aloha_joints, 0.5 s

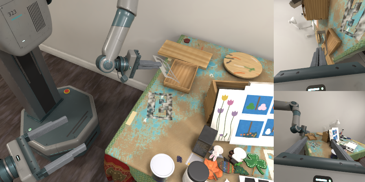R joints 22 51 1 97 125 -66 122, 619 -336 1022, 41 91 -7, 91 -41 1, 110. L joints 102 6 -132 105 -129 110 60, 686 180 911, 67 68 -30, -20 -22 -95, 2. Torso joints 630. Camera 940 -527 1607, -30 57 -77, 89 47 1
[1.783, 0.106, -2.295, 1.838, -2.250, 1.915, 1.040, 0.01, 0.383, 0.892, 0.016, 1.697, 2.183, -1.150, 2.122, 0.86, 0.630]

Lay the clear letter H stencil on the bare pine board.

[1.785, 0.319, -2.290, 1.616, -2.104, 1.853, 0.967, 0.00, 0.413, 0.903, -0.174, 1.796, 1.833, -0.829, 2.417, 0.86, 0.630]
